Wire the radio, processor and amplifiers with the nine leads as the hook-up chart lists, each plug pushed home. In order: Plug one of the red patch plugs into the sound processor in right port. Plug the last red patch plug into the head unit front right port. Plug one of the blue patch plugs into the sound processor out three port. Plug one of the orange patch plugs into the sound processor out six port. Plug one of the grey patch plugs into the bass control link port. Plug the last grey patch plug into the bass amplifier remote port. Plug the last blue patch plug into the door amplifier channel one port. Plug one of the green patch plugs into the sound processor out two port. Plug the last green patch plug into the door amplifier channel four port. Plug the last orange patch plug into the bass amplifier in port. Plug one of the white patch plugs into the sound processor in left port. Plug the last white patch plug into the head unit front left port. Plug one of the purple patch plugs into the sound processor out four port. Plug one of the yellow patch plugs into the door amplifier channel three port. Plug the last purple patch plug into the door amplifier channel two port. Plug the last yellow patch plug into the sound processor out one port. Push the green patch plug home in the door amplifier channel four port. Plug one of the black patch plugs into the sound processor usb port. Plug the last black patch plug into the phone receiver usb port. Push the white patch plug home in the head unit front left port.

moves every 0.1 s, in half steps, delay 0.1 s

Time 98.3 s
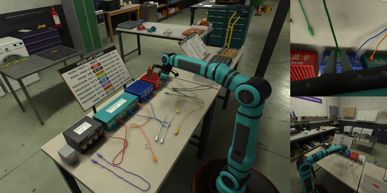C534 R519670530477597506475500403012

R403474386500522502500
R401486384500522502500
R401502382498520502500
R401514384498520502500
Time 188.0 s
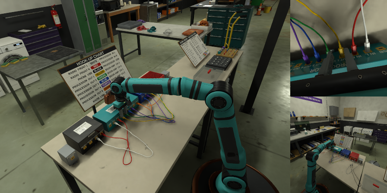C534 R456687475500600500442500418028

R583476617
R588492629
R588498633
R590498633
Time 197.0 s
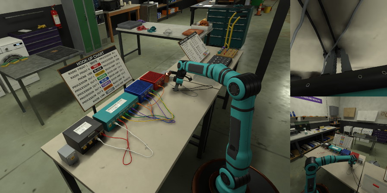C534 R553701562475597502491500400012

R478444444502506500500
R464432415502512500500
R451436388500518500500
R442446371500520502500
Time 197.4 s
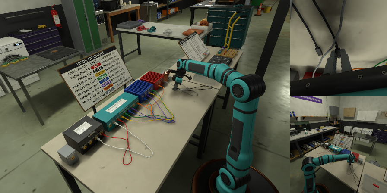C534 R549694554476597504488501401012

R436454365500520502500
R434456364500518502500
R432454366500516502500
R428456368498514502500
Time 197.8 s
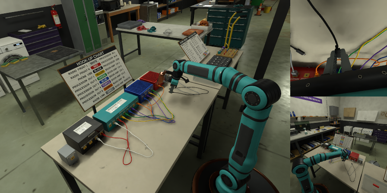C534 R538685531476597507476501403012

R422460368498512502500
R416468369498512502500
R410474373500512502500
R405478376500512502500
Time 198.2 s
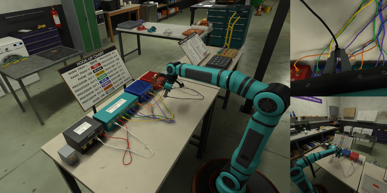C534 R525678508477597509468501405012

R399484382500510502500
R395490383498510502500
R390496387498508502500
R388500389498510502500
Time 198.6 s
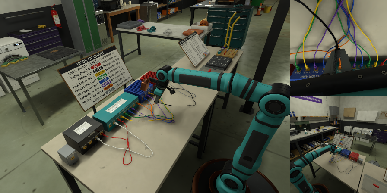C534 R507676487477597511461501408012

R384502393498510502500
R380504396498510502500
R375508402498510500500
R373512408500512500500
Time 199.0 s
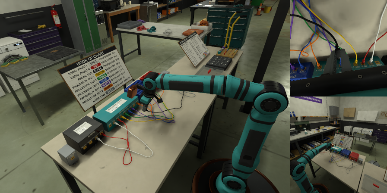C534 R487676468477597512455500411012

R368518417500514502500
R365524425500514502500
R369532436500512502500
R378542448500512502500
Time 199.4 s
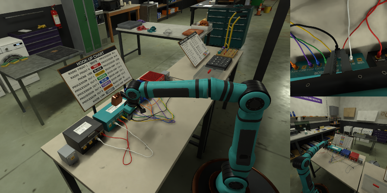C534 R464679453478597514448501415012

R402556474
R428564498498504502500
R450552518
R464528521
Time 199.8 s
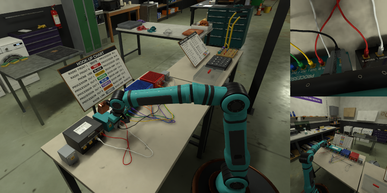C534 R445688446479597515443501418012

R481506517
hold
hold
R502498500
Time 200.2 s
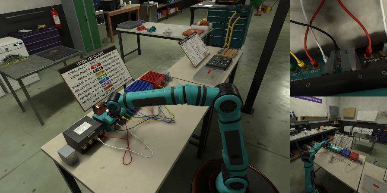C534 R440692449479597514443500418012

hold
hold
hold
hold
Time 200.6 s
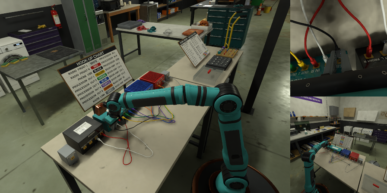C534 R440692449479597514443500418012

R504496502
hold
hold
hold
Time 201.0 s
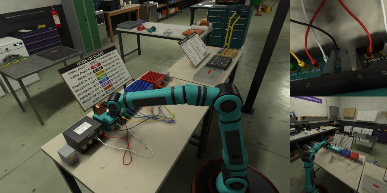C534 R440692450479597514443500418012

hold
R494498504500502498500
R487498507
R485498511
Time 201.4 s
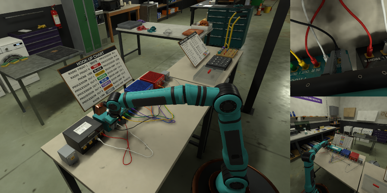C534 R440692450479597514443500418012

R485498511500502500500
R485496513
R483498515
R485498511
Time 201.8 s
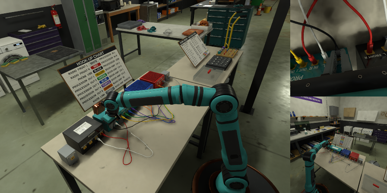C534 R437692452481597514442501419012

hold
hold
hold
R498498502
R502498498
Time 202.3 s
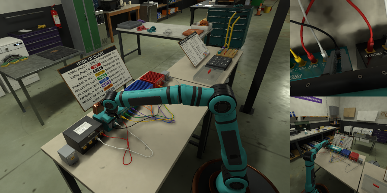C534 R437692452481597514442501419012

R504498498
hold
hold
R502498498500500500515
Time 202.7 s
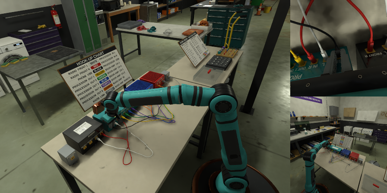C534 R437692452480597515442500418012

hold
hold
hold
R504494500
R506480498
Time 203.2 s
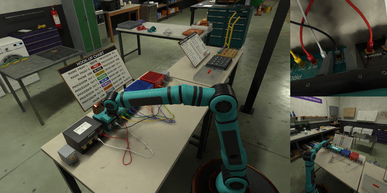C534 R437692452480597515442500418027

R514464499498502500500
R537448517498510500500
R565442541498522498500
R591456571498534498500
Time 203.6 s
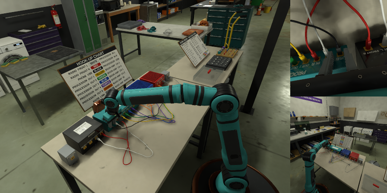C534 R439688452480597514441500419027

R605476592498542498500
R612494603498546498500
R614498607496548496497
R614498605496548496497
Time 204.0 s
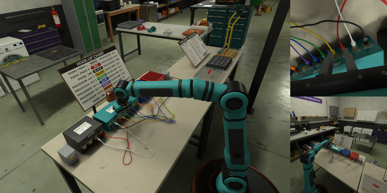C534 R456682467485597517424499435027

R614498607496548498500
R616500605498548498500
R616498605498548498500
R614500605498548496500
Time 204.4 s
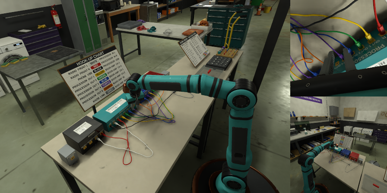C534 R476682486491598518408499460024

R612498605496548498500
R612498605496548498500
R614498603496546498500
R614500605498546498500
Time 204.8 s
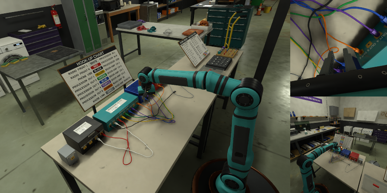C534 R496682504497599517401499489024

R614500605498548500500
R612498603498548500500
R612498603496548500500
R612498603496548500500
